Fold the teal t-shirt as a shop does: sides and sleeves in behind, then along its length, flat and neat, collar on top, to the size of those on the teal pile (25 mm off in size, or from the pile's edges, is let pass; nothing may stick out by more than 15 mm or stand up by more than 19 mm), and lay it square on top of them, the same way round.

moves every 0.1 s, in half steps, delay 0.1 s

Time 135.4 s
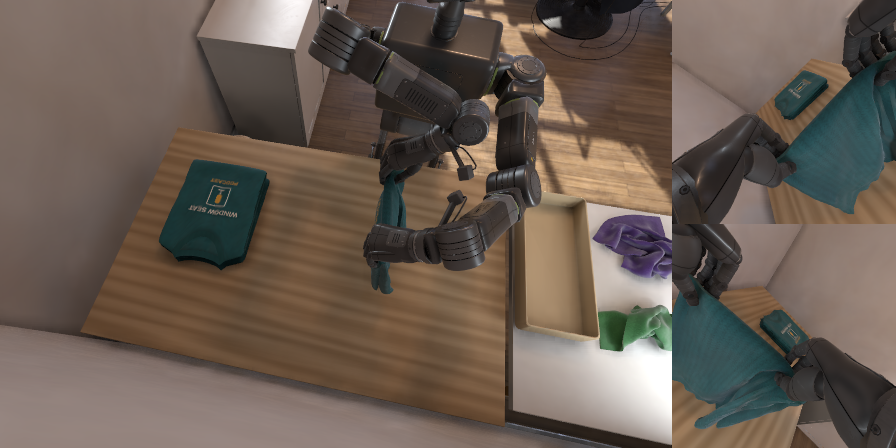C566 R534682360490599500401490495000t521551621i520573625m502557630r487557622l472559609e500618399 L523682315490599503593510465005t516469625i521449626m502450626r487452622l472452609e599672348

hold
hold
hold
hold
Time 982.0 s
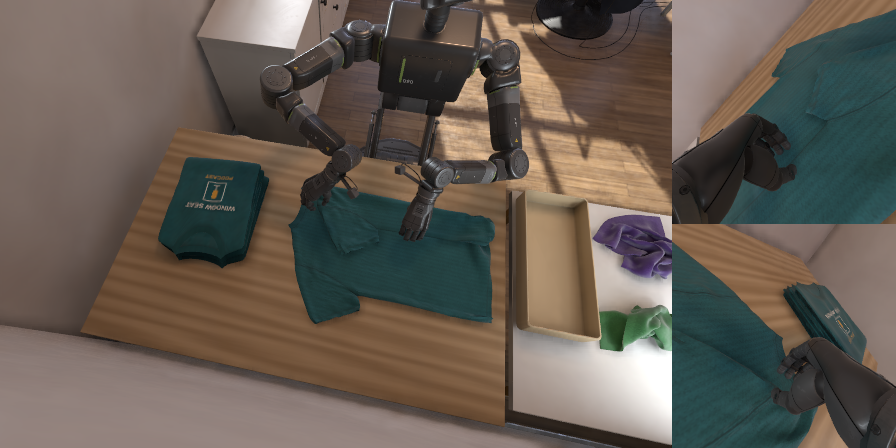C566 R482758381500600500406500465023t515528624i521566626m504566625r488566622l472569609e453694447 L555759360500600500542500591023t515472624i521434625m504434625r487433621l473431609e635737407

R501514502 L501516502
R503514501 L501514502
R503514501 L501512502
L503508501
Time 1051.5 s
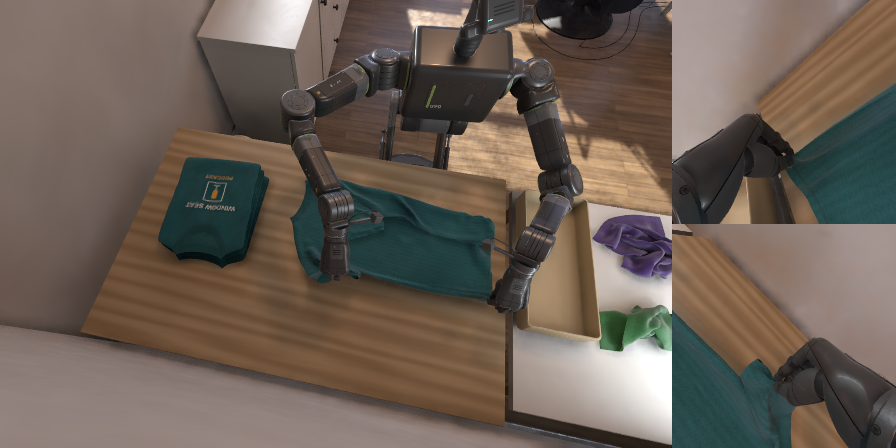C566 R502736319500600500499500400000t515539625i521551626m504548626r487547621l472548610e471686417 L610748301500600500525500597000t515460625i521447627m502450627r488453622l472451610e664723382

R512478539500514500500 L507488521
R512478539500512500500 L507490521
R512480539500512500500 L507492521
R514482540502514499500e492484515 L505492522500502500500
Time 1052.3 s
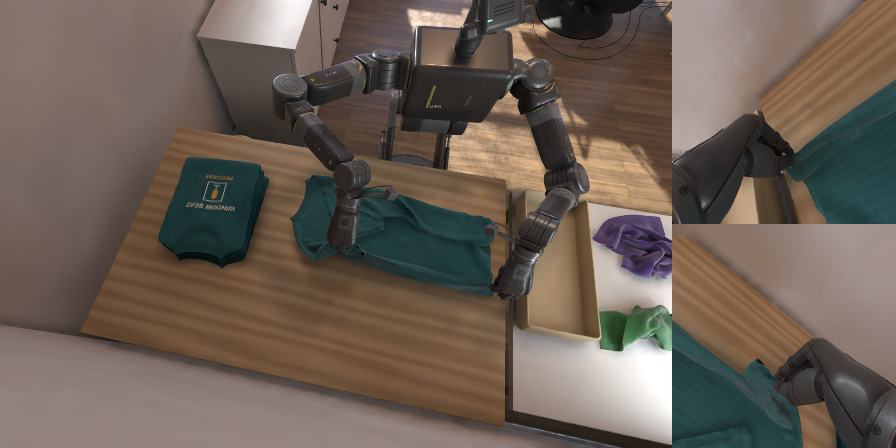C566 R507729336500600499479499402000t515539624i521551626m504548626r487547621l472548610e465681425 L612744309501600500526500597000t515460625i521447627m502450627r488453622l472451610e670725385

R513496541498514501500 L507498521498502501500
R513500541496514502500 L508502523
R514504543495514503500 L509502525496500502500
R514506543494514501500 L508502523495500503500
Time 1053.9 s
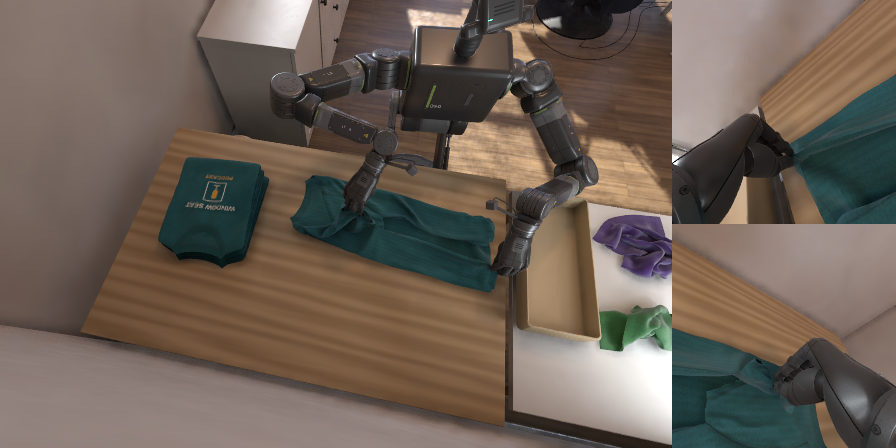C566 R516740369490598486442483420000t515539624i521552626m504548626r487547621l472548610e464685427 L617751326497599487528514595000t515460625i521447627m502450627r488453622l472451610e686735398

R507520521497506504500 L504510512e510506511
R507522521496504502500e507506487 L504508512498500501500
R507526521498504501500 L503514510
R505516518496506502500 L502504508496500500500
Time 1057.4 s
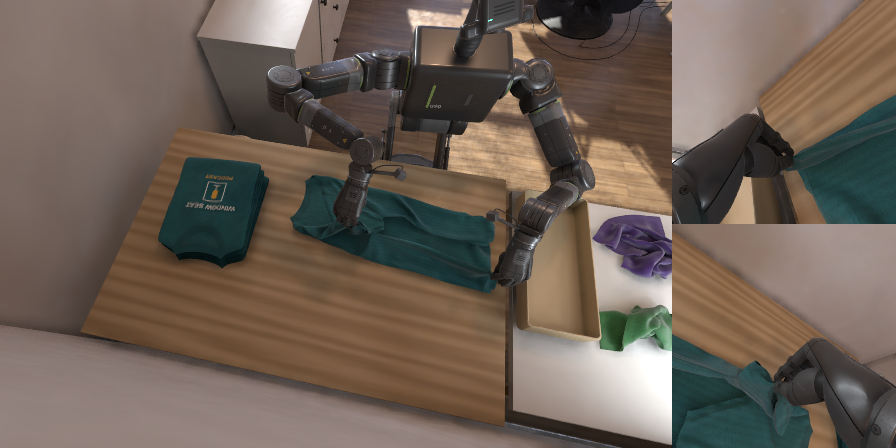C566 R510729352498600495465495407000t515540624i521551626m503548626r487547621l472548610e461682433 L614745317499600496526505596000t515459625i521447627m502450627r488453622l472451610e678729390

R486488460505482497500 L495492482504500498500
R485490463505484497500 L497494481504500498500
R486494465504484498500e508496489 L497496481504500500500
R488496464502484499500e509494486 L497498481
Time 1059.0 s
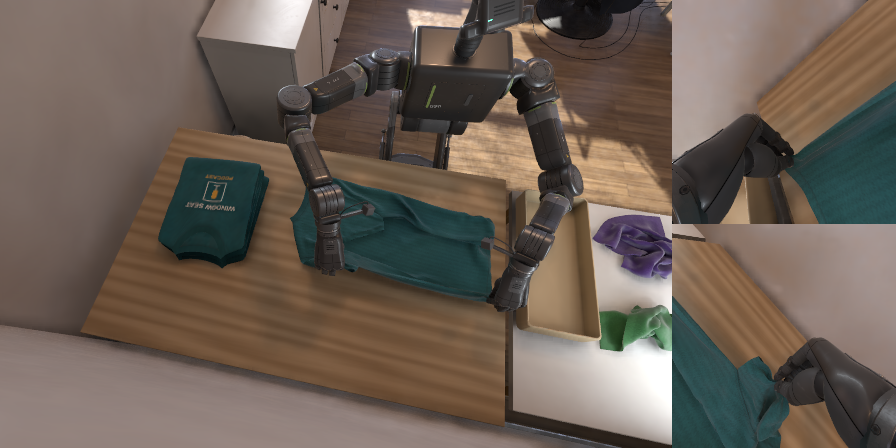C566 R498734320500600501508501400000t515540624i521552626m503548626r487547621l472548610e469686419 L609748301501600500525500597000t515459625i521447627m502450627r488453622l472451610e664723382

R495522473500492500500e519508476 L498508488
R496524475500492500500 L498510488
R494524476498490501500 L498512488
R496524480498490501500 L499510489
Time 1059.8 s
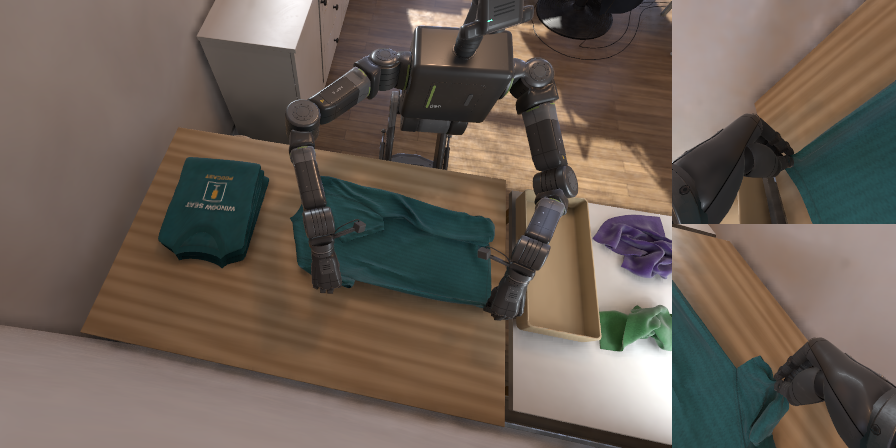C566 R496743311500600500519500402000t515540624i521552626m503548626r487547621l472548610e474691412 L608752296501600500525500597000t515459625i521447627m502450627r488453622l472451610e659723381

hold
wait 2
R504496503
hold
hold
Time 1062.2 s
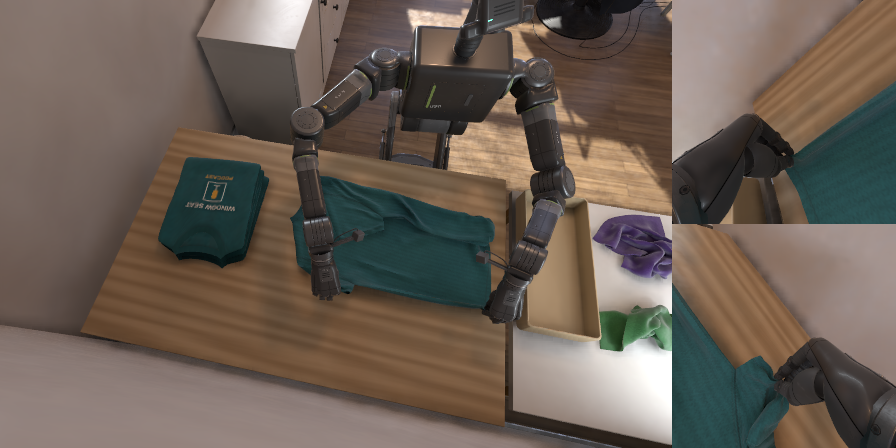C566 R495750307500600500518500402000t515540624i521552626m503548626r487547621l472548610e478696408 L607756294501600500525500597000t515459625i521447627m502450627r488453622l472451610e657724381

R504526486 L500512496
R509526486 L501512493
R511526487 L500512496
R512524489 L500510496
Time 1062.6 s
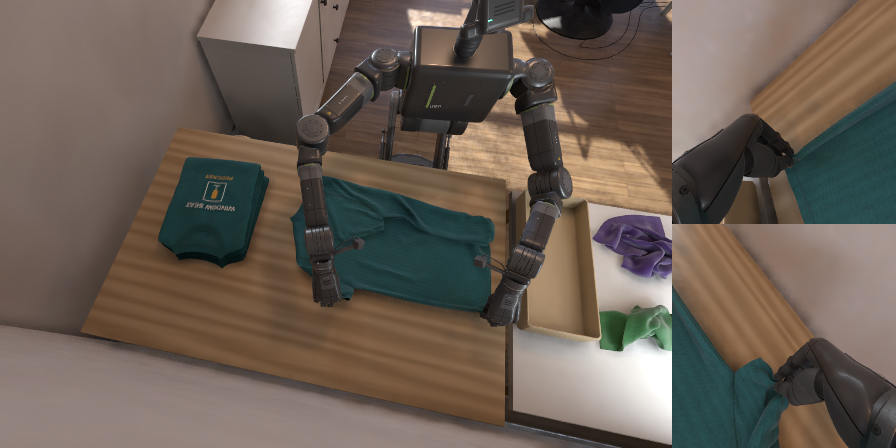C566 R496756304500600500518500402000t515540624i521552626m503548626r487547621l472548610e481698405 L607759292500600500525500597000t515459625i521447627m502450627r488453622l472451610e656724381

R511522492 L500510496
R511520494 L501508497
R512516496 L501508497
R508512498 L502506499
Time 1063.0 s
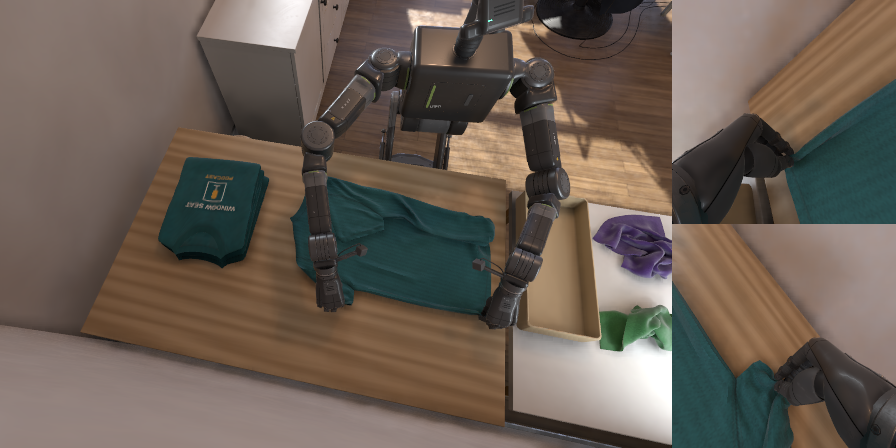C566 R498761302500600500518500402000t515540624i521552626m503548626r487547621l472548610e485702403 L607761291501600500525500597000t515459625i521447627m502450627r488453622l472451610e655724381

R506506499
L501498502
hold
hold
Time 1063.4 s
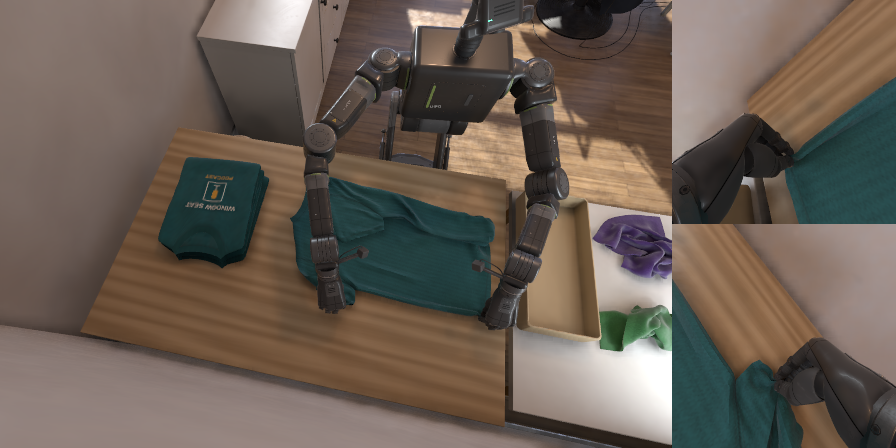C566 R499763301500600500518500402000t515540624i521552626m503548626r487547621l472548610e486703402 L607762291501600500525500597000t515459625i521447627m502450627r488453622l472451610e654725381

hold
hold
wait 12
Rt504533483i498480491m502490494r500501501l500502500
Rt502517492i499496498m501501498r500509501l498508501
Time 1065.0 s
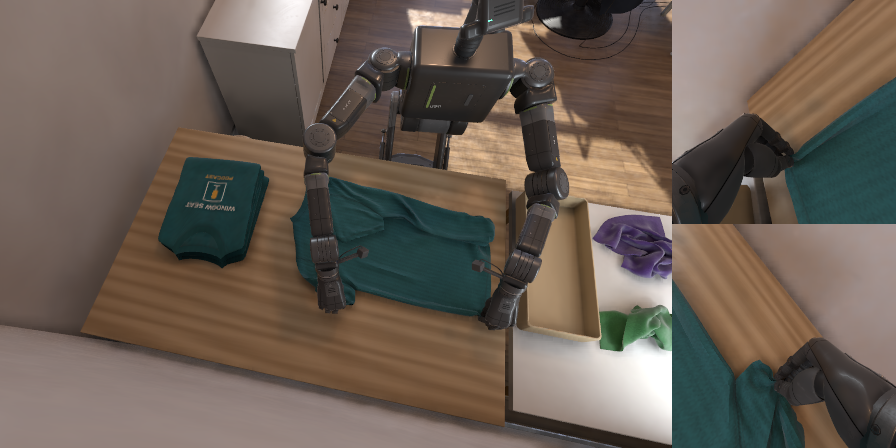C566 R499763301500600500518500402000t515540624i521552626m503548626r487547621l472548610e486703402 L607762291501600500525500597000t515459625i521447627m502450627r488453622l472451610e654725381

Rt500494499i500510499m500518501r499516501l498517501
Rt500482500i500518500m501521500r500522500l500523500
Rt500478501i500518499m501518499r501517500l501517499
Rt500485501m501510498r501509499l502508499
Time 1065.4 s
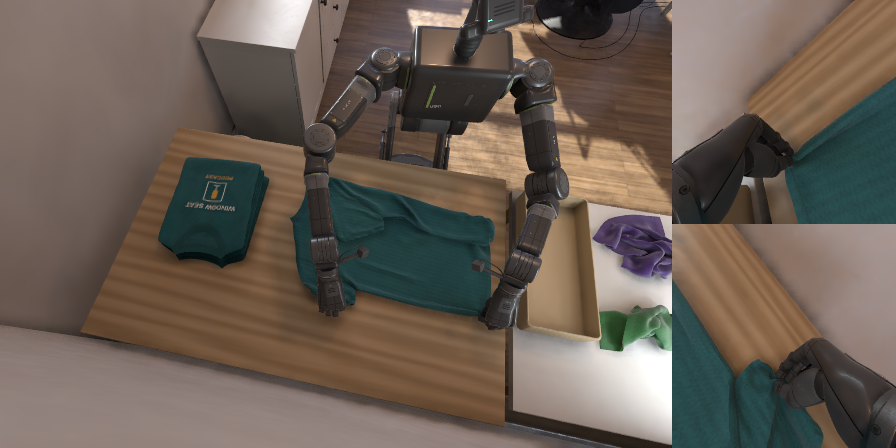C566 R499763301500600500518500402011t515536623i521560626m503562626r487562622l471565611e486703402 L607762291501600500525500597000t515459625i521447627m502450627r488453622l472451610e654725381

Rt500495500i500504499m501504499r500503499l501503499
Rm500501500
Rt500501500i500499500r500501500
hold
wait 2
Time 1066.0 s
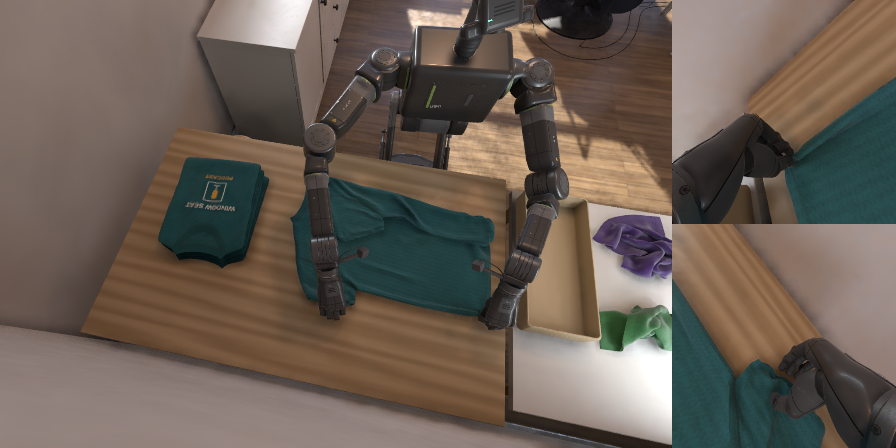C566 R499763301500600500518500402034t515522624i521571625m504572625r487572621l472574609e486703402 L607762291501600500525500597000t515459625i521447627m502450627r488453622l472451610e654725381

R502492504
R501484502500502500500
R497474499500504500500
R497468499500504500500e506482494
R496464500500506500500e504478495
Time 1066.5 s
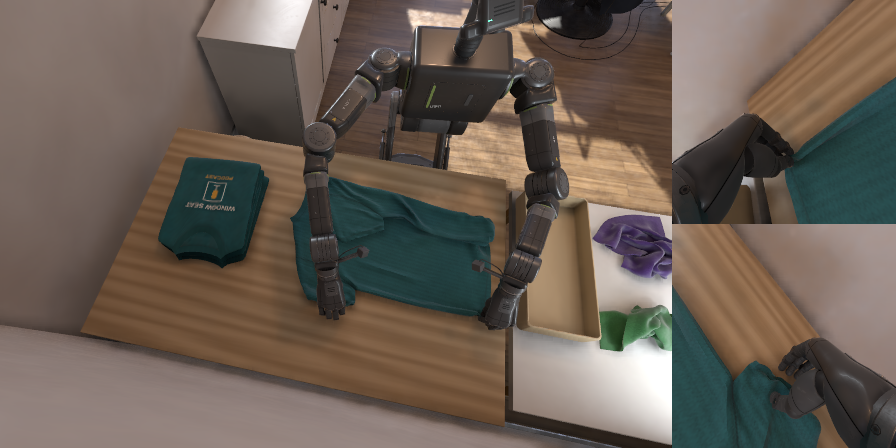C566 R498760301500600500517500401034t515522624i521571625m504572625r487572621l472574609e486702402 L607762291501600500525500597000t515459625i521447627m502450627r488453622l472451610e654725381

R491462500500508500500e502480499
R486464503500510500500
R482462505500510500500
R480462506500510500500
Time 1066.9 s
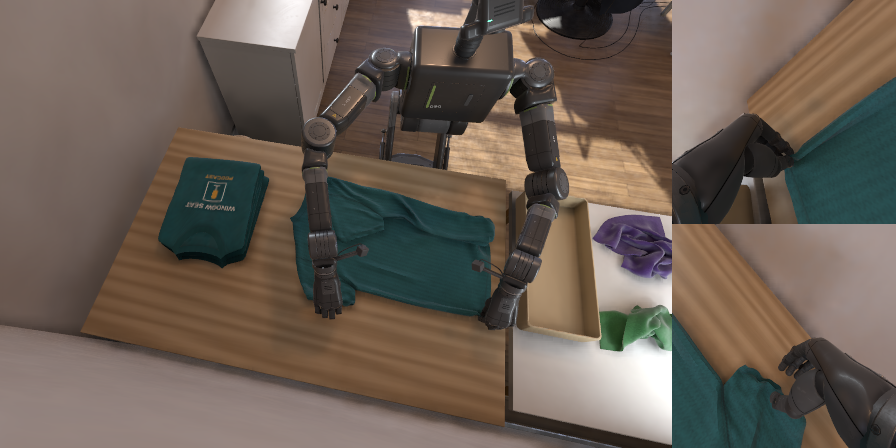C566 R496753300500600500511500401034t515522624i521571625m504572625r487572621l472574609e485697402 L607762291501600500525500597000t515459625i521447627m502450627r488453622l472451610e654725381

R476466506500510500500
R475474509500510500500
R477478508500508500500
R484484508500506500500
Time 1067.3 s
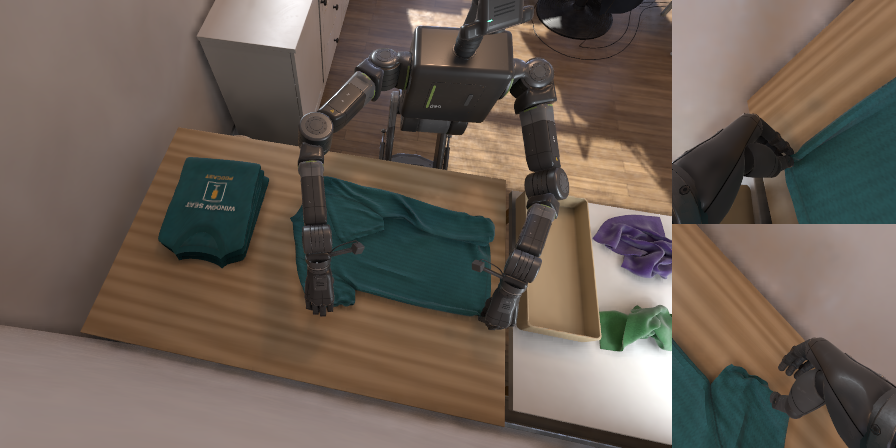C566 R491747301500600500504500400034t515522624i521571625m504572625r487572621l472574609e483694404 L607762291500600500525500597000t515459625i521447627m502450627r488453622l472451610e654725381

R494490506
R499494503
hold
hold
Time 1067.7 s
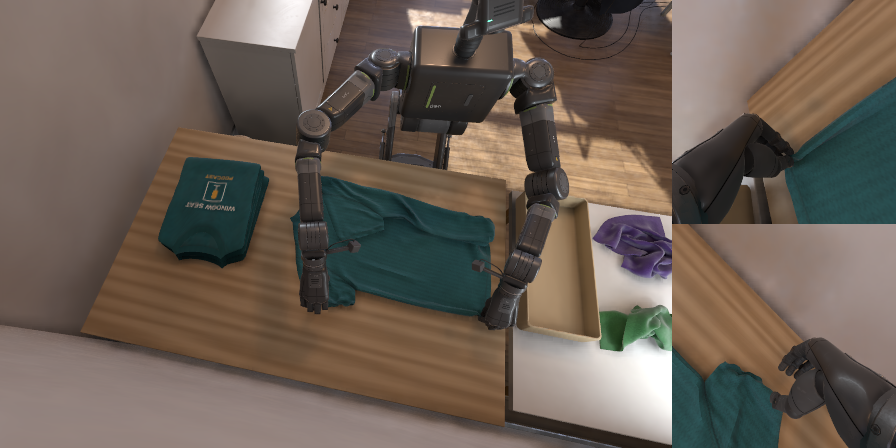C566 R488745302500600500501500400034t515522624i521571625m504572625r487572621l472574609e482693405 L607762291501600500525500597000t515459625i521447627m502450627r488453622l472451610e654725381

hold
R493500504500498500500t500495500i500505500m500505500r500505500l500505500
R483504502500494500500
R478506501500492500500
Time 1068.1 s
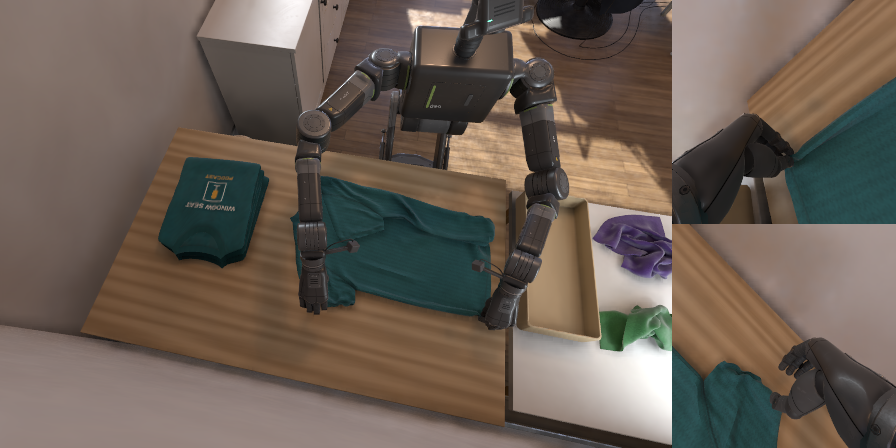C566 R486745302500600500503500400041t515519624i521575625m504575625r487576621l472578609e482694404 L607762291500600500525500597000t515459625i521447627m502450627r488453622l472451610e654725381

R478510501498490501500
R479512502498488501500
R480516504500488500500
R484518504500488500500
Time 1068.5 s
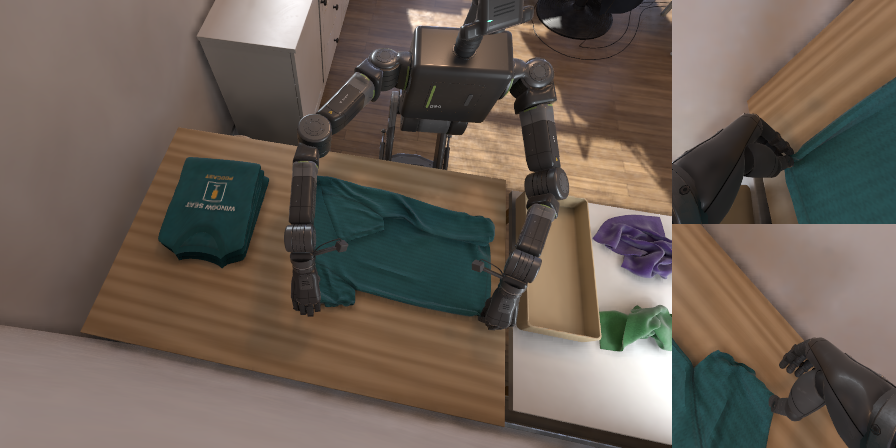C566 R482748302500600500510500401044t515517624i521576625m504576625r487577621l472579609e483696404 L607762291501600500525500597000t515459625i521447627m502450627r488453622l472451610e654725381

R491522505500490500500
R495528503500492500500
R497530504
R500532504500498500500
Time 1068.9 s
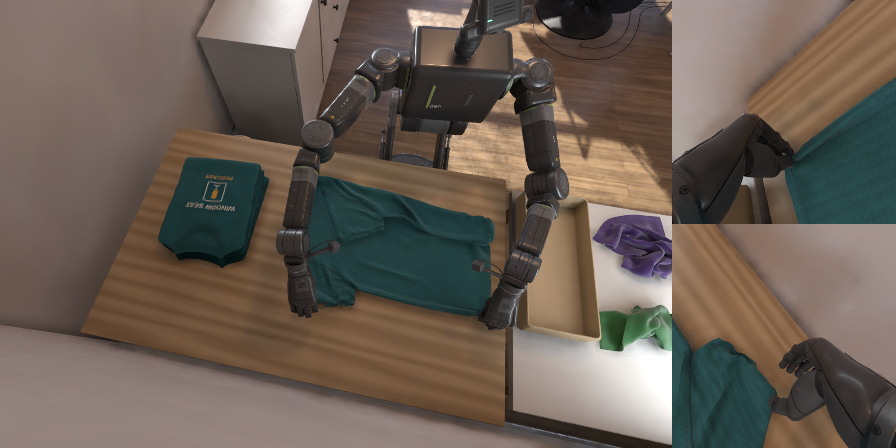C566 R479754302501600500517500401044t515517624i521576625m504577625r487577621l472579609e485700402 L607762291501600500525500597000t515459625i521447627m502450627r488453622l472451610e654725381

R502528504498498501500
R502526504
R502522504
R502518504
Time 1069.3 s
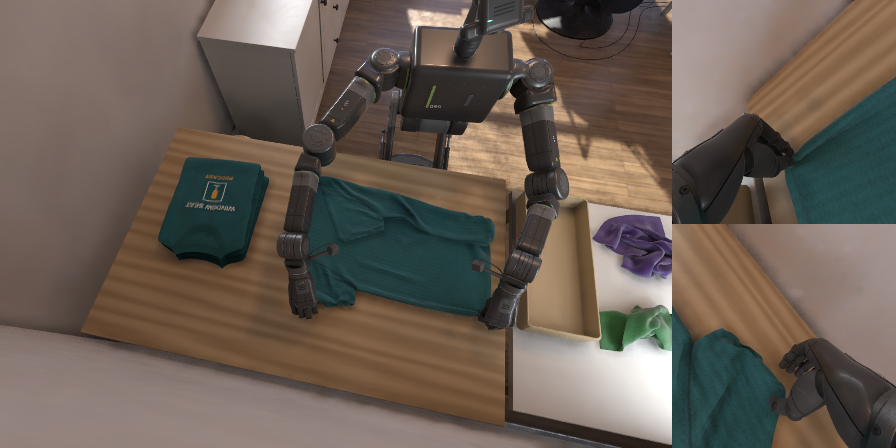C566 R479761302500600499518499402044t515517624i521576625m504577625r487577621l472579609e486704402 L607762291501600500525500597000t515459625i521447627m502450627r488453622l472451610e654725381

R504514503
R502508504
R502500504
hold
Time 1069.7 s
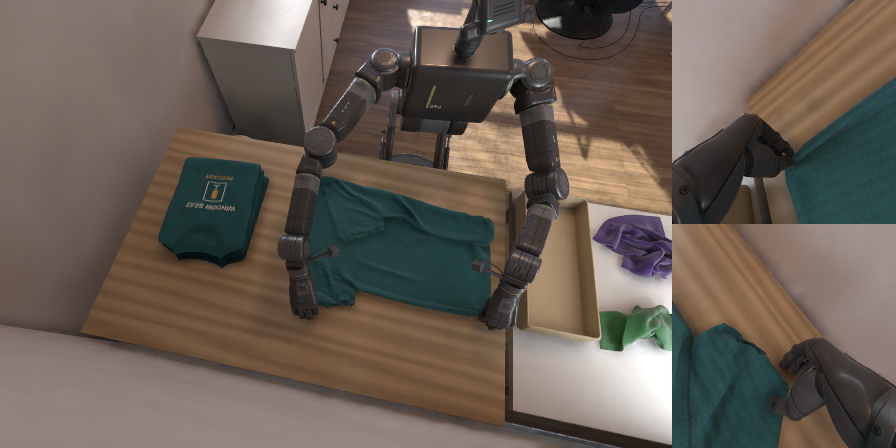C566 R479764302500600499518499402044t515517624i521576625m504577625r487577621l472579609e487706402 L607762291501600500525500597000t515459625i521447627m502450627r488453622l472451610e654725381

hold
hold
Rt500500501
hold
R503496505
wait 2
Rt500499500
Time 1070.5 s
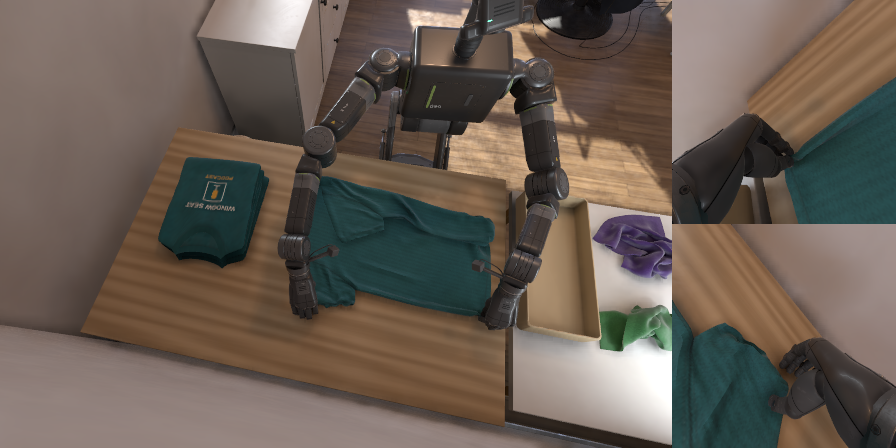C566 R479764302500600499518499402044t515518625i521576625m504577625r487577621l472579609e486706402 L607762291501600500525500597000t515459625i521447627m502450627r488453622l472451610e654725381

Rt500504499i500498500m500498500r500497500l500497500
R503498505t500506499i500495500m500495500r500495500l500494500
hold
R502498508t500504500i500495500m500495500r500495500l500494500
R502496508t500503500i500495500m500495500r500495500l500495500
R502498508t500503500m500495500r500495500l500495500
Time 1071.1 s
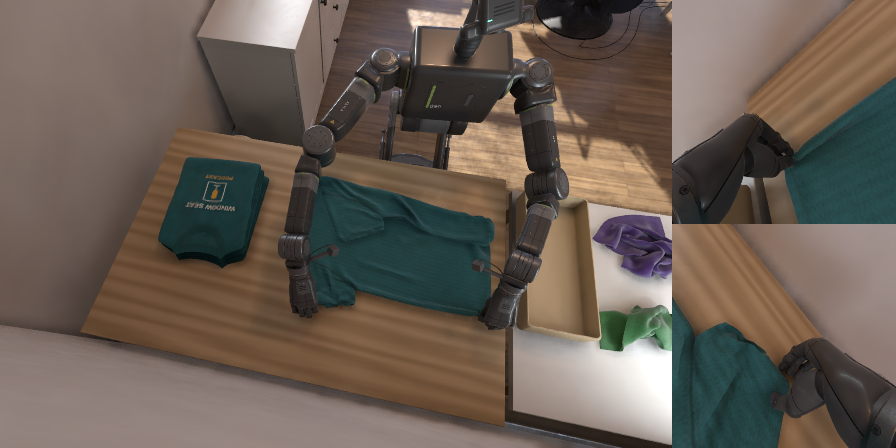C566 R479764303500600499518499402032t515524624i521570625m504571625r487571621l472571609e485706403 L607762291501600500525500597000t515459625i521447627m502450627r488453622l472451610e654725381

R500498509t500503500i500495500m500495500r500495500l500495500
R500498509t500503500i500495500m500495500r500495500l500495500e497494499
R502498508t500503500i500495500m500495500r500495500l500495500
R502496508t500503500i500495500m500495500r500495500l500495500
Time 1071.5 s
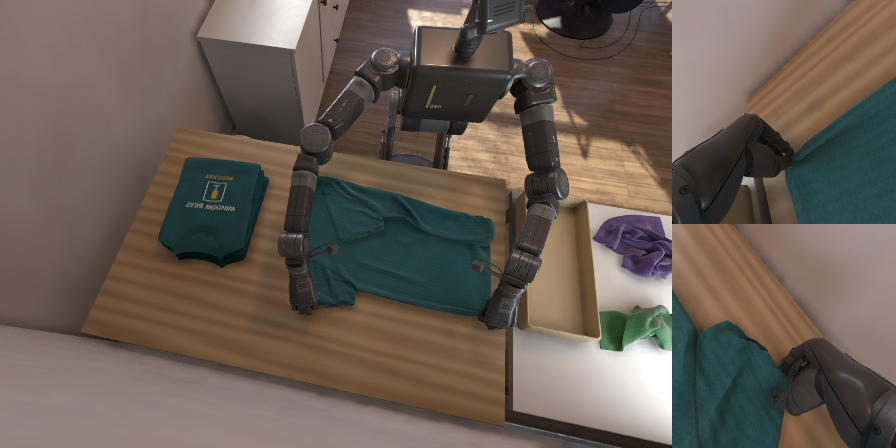C566 R479764304500600500518499402022t515528624i521565625m504565625r487565621l472566609e483706404 L607762291501600500525500597000t515459625i521447627m502450627r488453622l472451610e654725381

R502498508t500503500i500495500m500495500r500495500l500495500
R501496506t500503500i500495500m500495500r500495500l501495500
R501496506t500503500i500495500m500495500r500495500l501495500
R502498508t500503501i500495500m500495500r500495500l500495500
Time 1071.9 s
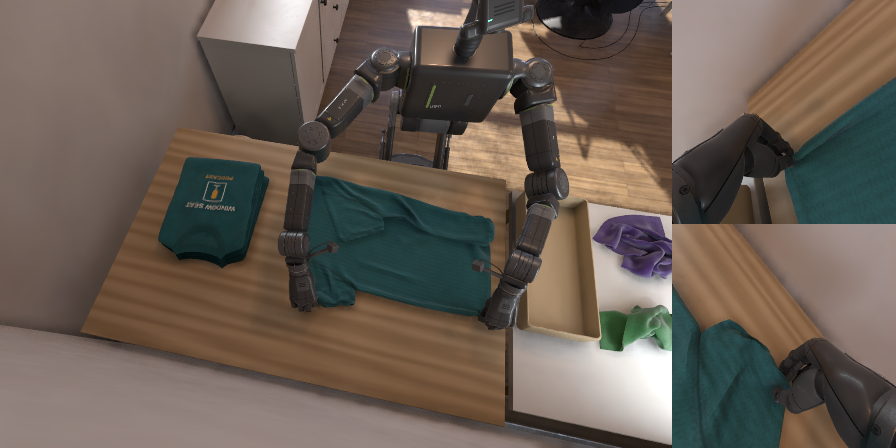C566 R479764305500600499518499402013t515531624i521559625m504559625r487559621l472560609e482705405 L607762291501600500525500597000t515459625i521447627m502450627r488453622l472451610e654725381

R502498508t500503501i500495500m500495500r500495500l500495500
R500496509t500504500i500494500m500495500r500495500l500495500
Rt500505500i500494500m500495500r500495500l500495500
R501498506t500506500i500493499m500494500r500495500l500496500
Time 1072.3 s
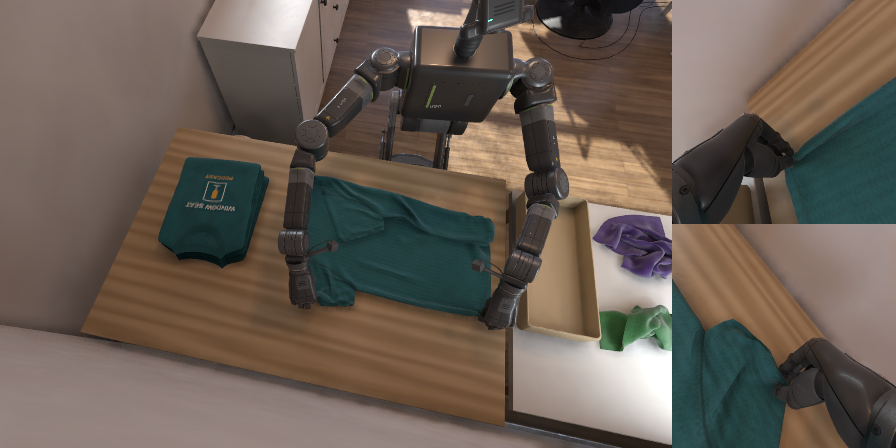C566 R479764306500600499518499402003t515535625i521554626m504553626r487553622l472553609e480705406 L607762291501600500525500597000t515459625i521447627m502450627r488453622l472451610e654725381

R502498504t500507500m500495500r500496500
Rt501506499i500496499m500498499
Rt502518494i499489496m501494497
Rt504531486i497481492m501490494
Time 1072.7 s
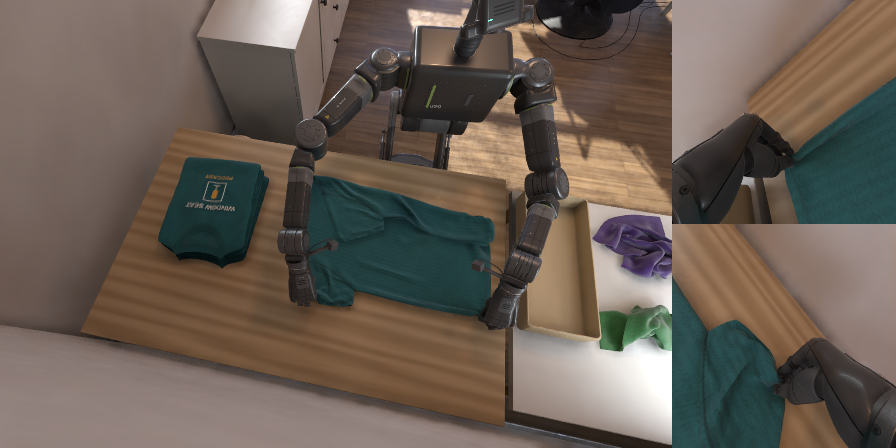C566 R478764306500600499518499402000t514536626i522552626m504550627r487547622l472549609e480705407 L607762291501600500525500597000t515459625i521447627m502450627r488453622l472451610e654725381

Rt505540479i496476488m501487493
hold
hold
hold
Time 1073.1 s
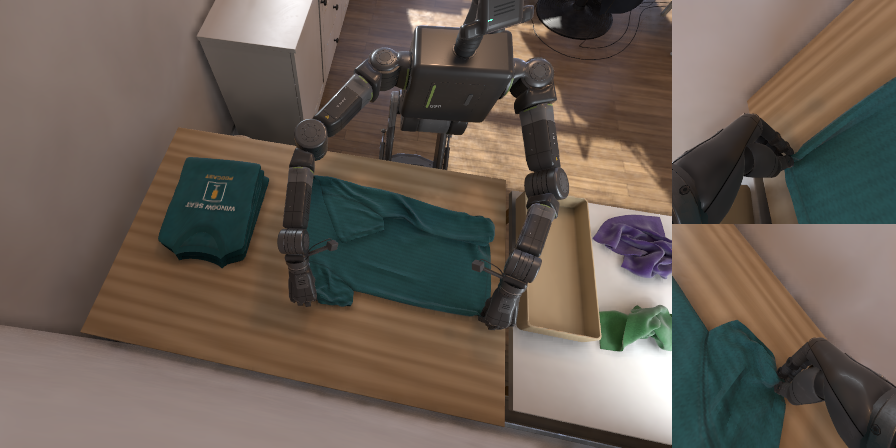C566 R478764306500600499518499402000t514538625i523550626m506550626r487547622l472549609e480705407 L607762291501600500525500597000t515459625i521447627m502450627r488453622l472451610e654725381

hold
R504488503 L502494504
R504478503 L502488504
R502468504500502500500 L504482503
R503464505500504500500 L503480505
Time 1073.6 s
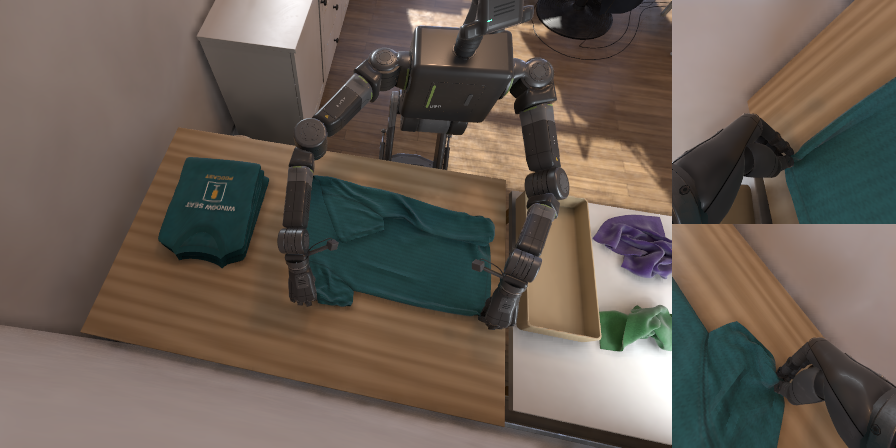C566 R478762306500600500518500402000t514538625i522550626m506550626r487547622l472549609e479704407 L607761291501600500525500597000t515459625i521447627m502450627r488453622l472451610e654724381

R504460507500506500500 L504478507
R505458509500506500500 L504478507
R507458512500506500500 L505478509
R506458515500506500500 L504480512
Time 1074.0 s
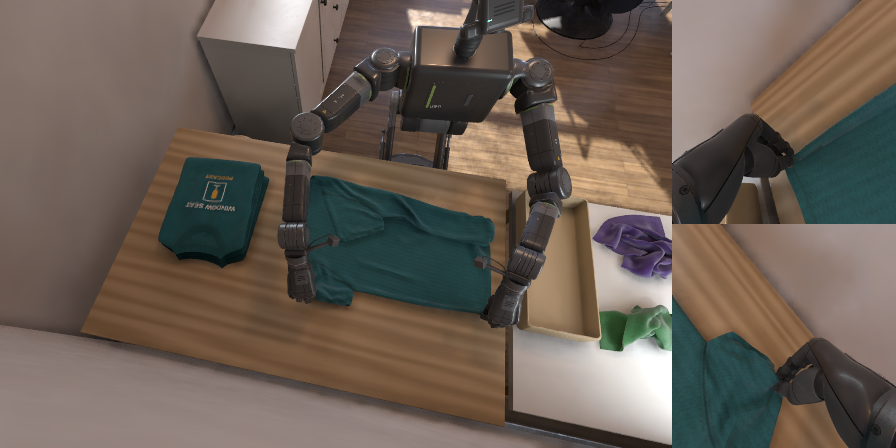C566 R479755307500600500514500401000t514538625i522550626m506550626r487547622l472549609e477700409 L607757292500600500525500597000t515459625i521447627m502450627r488453622l472451610e655723381

R505460518500506500500 L504482512
R507464517500506500500e489476510 L504484512
R506470515 L506486511
R507476512500504500500 L505488509
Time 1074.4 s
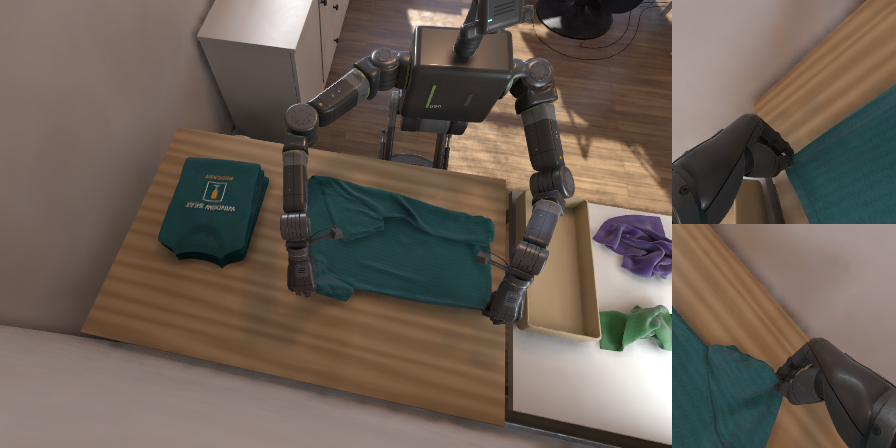C566 R479747310500600500510500400000t514538625i522550626m506550626r487547622l472549609e473695413 L607753294501600500525500597000t515459625i521447627m502450627r488453622l472451610e657723381

R505486509 L503492505
L502496504
hold
hold
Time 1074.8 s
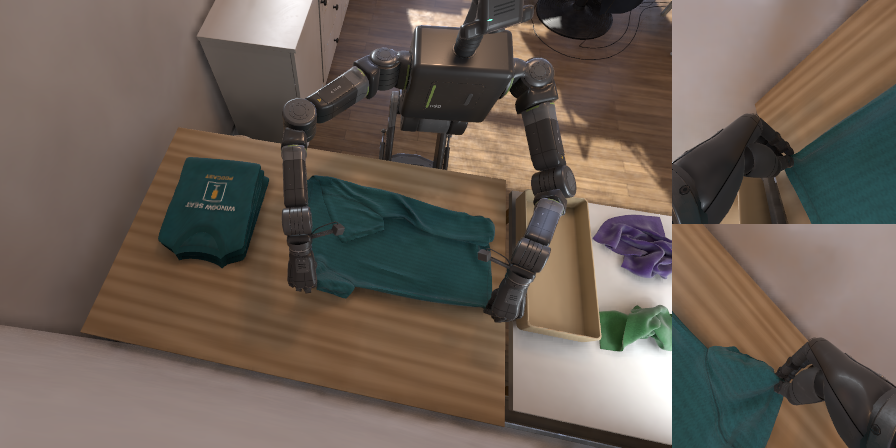C566 R480744312500600500508500400000t514538625i522550626m506550626r487547622l472549609e472693414 L608752295500600500525500597000t515459625i521447627m502450627r488453622l472451610e658723381

hold
hold
L504498503
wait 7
R506478515500504500500 L505490509
R509458529500510500500 L506482515
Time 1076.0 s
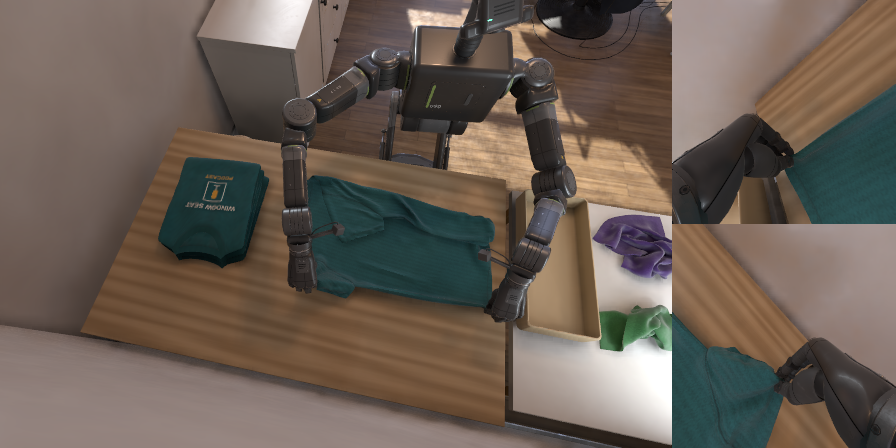C566 R480744312500600500508500400000t514538625i522550626m506550626r487547622l472549609e472693414 L608752295501600500525500597000t515459625i521447627m502450627r488453622l472451610e658723381

R511450537500512500500 L508478519
R512456539500512500500 L506480520
R512462539501512502500 L507484517
R512466539501512502500 L507484517e517496502
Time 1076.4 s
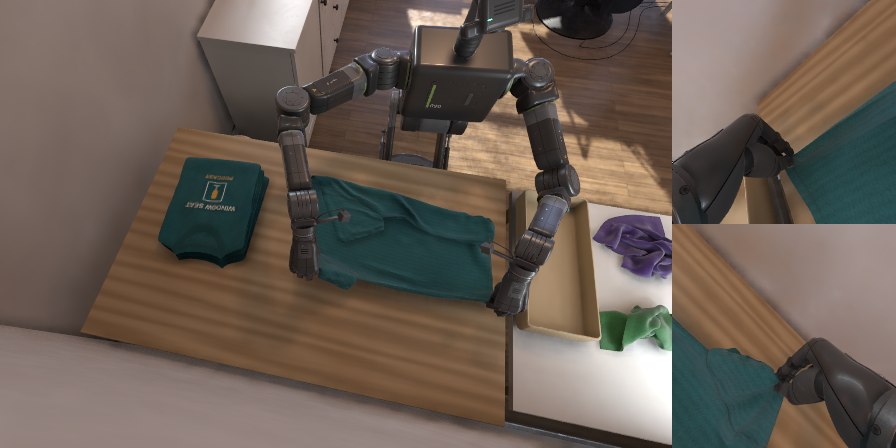C566 R482735319500600499499499400000t514538625i522550626m506550626r487547622l472549609e468688420 L609748298501600500525500597000t515459625i521447627m502450627r488453622l472451610e661723382

R513470541500512500500e485482526 L507486521
R514476543502512499500e485484528 L508486523
R514478544502512499500e485490528 L509488525
R514480547500512500500e486492525 L508488528
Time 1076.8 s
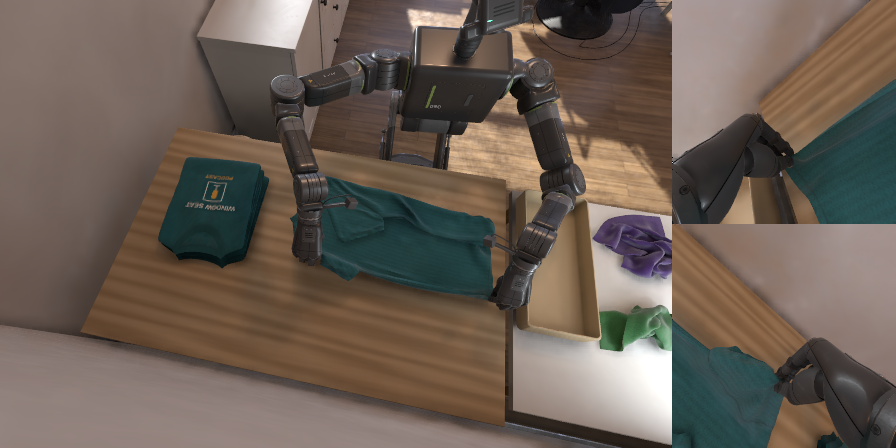C566 R485729328500600500490500401000t514538625i522550626m506550626r487547622l472549609e464684427 L610746303501600500525500597000t515459625i521447627m502450627r488453622l472451610e665723382

R515482549500512500500 L508488528
R515484551500514500500 L510488527
R515488549500514500500 L510494527
R515490546500512500500 L510494527
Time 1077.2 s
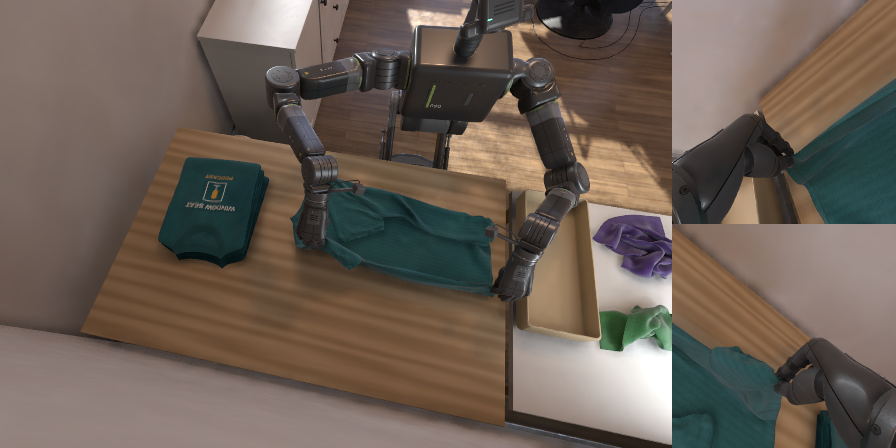C566 R487726338500600499480499402000t514538625i522550626m506550626r487547622l472549609e460683434 L612744308501600500525500597000t515459625i521447627m502450627r488453622l472451610e669724384

R516492548500512500500 L508496528
R514494547500512500500 L509496525498500501500
R514498544498512501500 L508498523
R514502544498512501500 L508500523496502502500
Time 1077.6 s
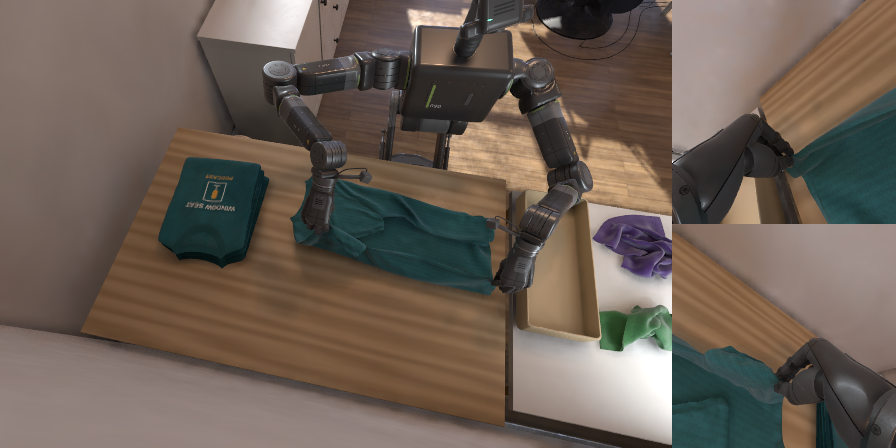C566 R490725349499600498470498405000t514538625i522550626m506550626r487547622l472549609e457685442 L613743314500600499525501597000t515459625i521447627m502450627r488453622l472451610e674726387

R514504544498514501500 L509502520
R514504540498512501500e493498522 L508504519496502502500
R509502525498508501500 L505502513
R505500509
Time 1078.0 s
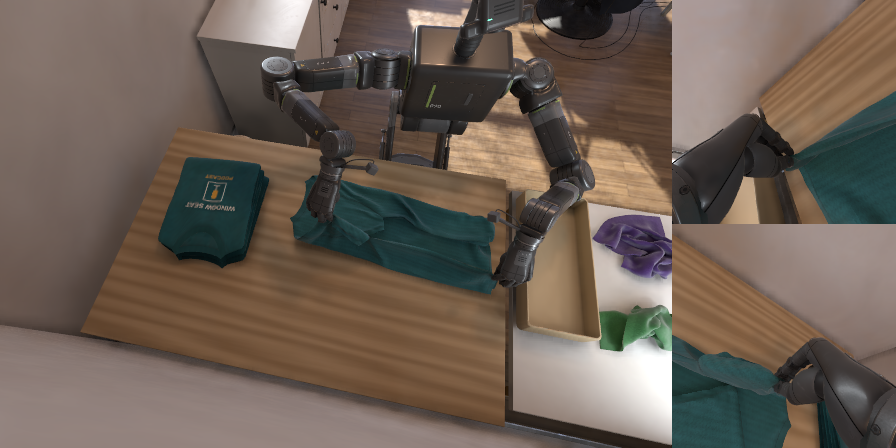C566 R493727356499600497463496407000t514539625i522550626m506550627r487547622l472549609e456685445 L614744317499600496526504596000t515459625i521447627m502450627r488453622l472451610e677728389

hold
hold
hold
hold
